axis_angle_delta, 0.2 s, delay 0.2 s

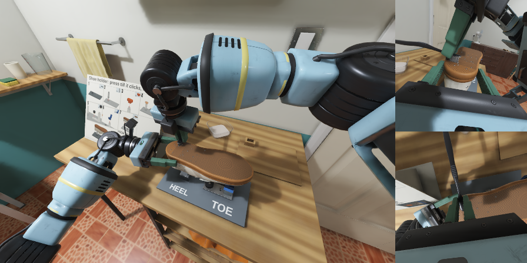R 542 14 178, 24 -9 -97, -46 -89 -3, 12. L 516 33 140, -22 -98 -1, -97 22 -2, 76. Base. Camera 217 -7 467, 77 -7 -64, -8 -100 0

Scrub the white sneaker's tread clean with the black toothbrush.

right position: -3.2 1.6 -0.1; rotation: -0.01 -1.00 0.09 0.3; gripper: 0.0
left position: 0.0 0.0 0.0; rotation: -0.10 -0.98 -0.16 0.2; gripper: 6.6
base: 0.0 0.0 0.0
